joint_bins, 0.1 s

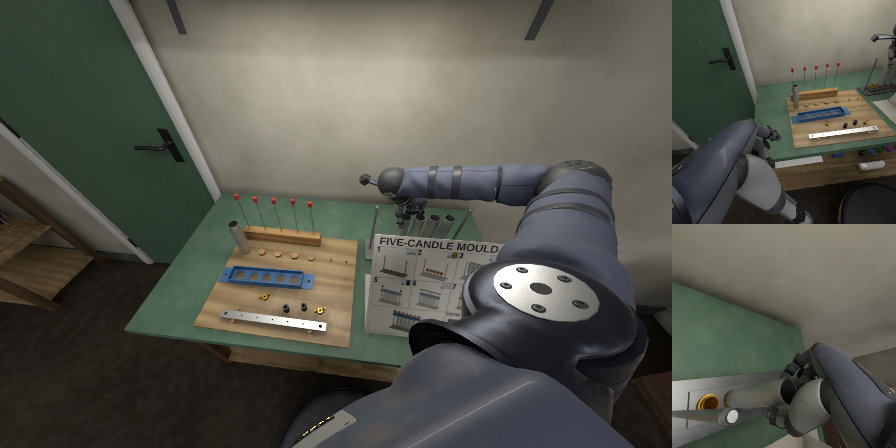R joints 66 81 -85 110 48 -96 107, 401 -522 167, -20 -5 -98, 22 -98 0, 23, tips 16 21 124, 16 72 125, 7 45 63, -10 43 56, -22 42 51. L joints 2 65 21 111 107 -86 1, 401 341 332, -25 -43 -87, -87 50 0, 72, tips 15 12 123, 16 -105 124, 6 -43 74, -10 -40 66, -22 -39 60. Torso joints 759. Base. Head -35 47. Camera 116 -46 691, 56 -39 -73, -57 -82 0

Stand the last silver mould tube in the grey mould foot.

128 128 128 128 128 128 128 68 127 128 128 128 128 128 128 128 129 128 127 130 128 128 129 128 128 128 128 128 128 128 190 128 128 128 128 128 128 128 128 128 128 128 128 128 128 128 128 128 128 128 128 128
